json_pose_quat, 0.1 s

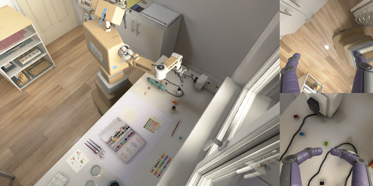R 409 -590 94, 32 -27 -91, -65 -76 0, 16, tips 0 -17 130, 0 16 131. L 370 291 192, 0 0 -100, -34 -94 0, 126, tips 0 75 146, 0 -74 147. Base. Camera -539 -1140 1406, 35 42 -84, 80 -60 2
{"right": {"position": [0.409, -0.590, 0.094], "rotation": [0.073, 0.916, -0.338, 0.203], "gripper": 0.016, "thumb": [0.000, -0.017, 0.130], "index": [0.000, 0.016, 0.131]}, "left": {"position": [0.370, 0.291, 0.192], "rotation": [0.000, -0.985, 0.174, 0.000], "gripper": 0.126, "thumb": [0.000, 0.075, 0.146], "index": [0.000, -0.074, 0.147]}, "base": [0.000, 0.000, 0.000]}

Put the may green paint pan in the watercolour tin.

{"right": {"position": [0.412, -0.592, 0.077], "gripper": 0.021, "thumb": [0.000, -0.020, 0.130], "index": [0.000, 0.019, 0.131]}, "left": {"rotation": [0.001, -0.985, 0.174, -0.001]}}
